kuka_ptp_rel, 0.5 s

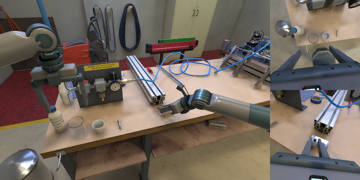R joints 48 68 -58 116 -127 49 30, 657 -348 47, 65 26 -71, 37 -93 0, 26. L joints 99 29 -83 98 99 -101 70, 602 123 229, 0 0 -100, 0 -100 0, 128. Torso joints 593. Camera 141 -26 586, 79 -22 -57, -27 -96 0

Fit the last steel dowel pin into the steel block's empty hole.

R: PTP_REL {A1 4.95, A2 0.36, A3 -1.59, A4 6.52, A5 1.01, A6 7.99, A7 -10.63}
